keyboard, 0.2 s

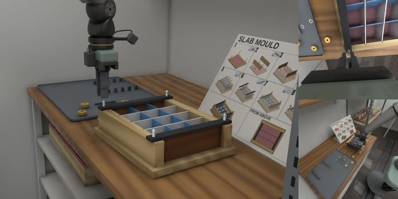R -124 273 974, 0 100 0, 49 0 -87, 14. Base. Camera 400, 0 29 96, 100 -2 0

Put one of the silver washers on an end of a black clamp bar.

> f2 s1 x5
